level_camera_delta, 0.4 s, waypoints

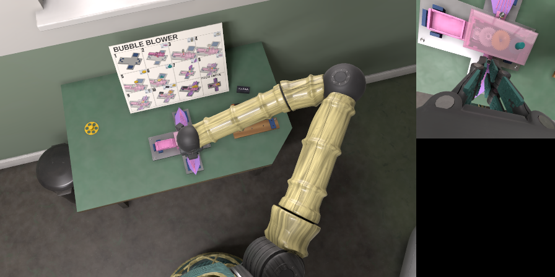R -70 1332 447, -4 99 17, 97 0 25, 8. Base. Camera 2141, 0 94 35, 100 0 0

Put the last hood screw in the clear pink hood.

R500511501502500500498 B500500500
